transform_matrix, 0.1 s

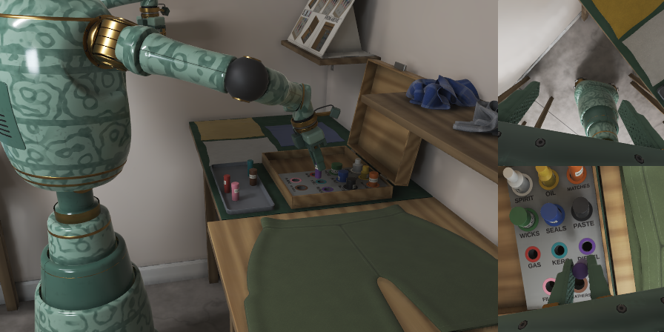R 487 -490 110, 30 -17 -94, -50 -87 0, 18. L 492 269 340, 0 0 -100, 0 -100 0, 110. Base. Camera -556 -1243 630, 66 65 -38, 70 -72 -1
right matrix: 0.815 -0.495 0.301 0.487 -0.464 -0.869 -0.172 -0.490 0.347 0.001 -0.938 0.110; gripper: 0.018
left matrix: 1.000 0.001 0.000 0.492 0.001 -1.000 -0.001 0.269 0.000 0.001 -1.000 0.340; gripper: 0.110
base: 0.000 0.000 0.000

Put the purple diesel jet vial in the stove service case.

right matrix: 0.814 -0.500 0.297 0.493 -0.469 -0.866 -0.172 -0.506 0.343 0.000 -0.939 0.101; gripper: 0.017
left matrix: 1.000 0.001 0.000 0.492 0.001 -1.000 0.000 0.269 0.000 0.000 -1.000 0.339
